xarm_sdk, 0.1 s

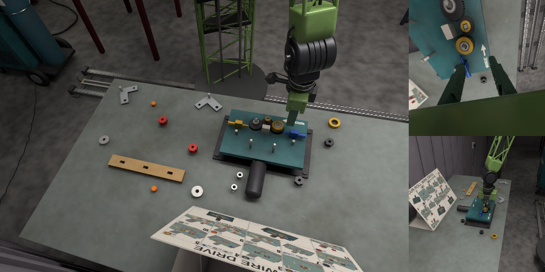R 820 -13 958, 0 0 -100, -88 47 0, 49. Base. Camera 1264 -305 1648, -54 3 -84, 20 97 -10
arm.set_servo_cartesian([820.2, -13.0, 958.2, -179.8, 0.0, -117.8])
arm.set_gripper_position(399)
base.move(0.0, 0.0, 0.0)

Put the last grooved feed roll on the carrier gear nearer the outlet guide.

arm.set_servo_cartesian([820.1, 42.2, 964.2, -179.9, -0.1, -117.8])
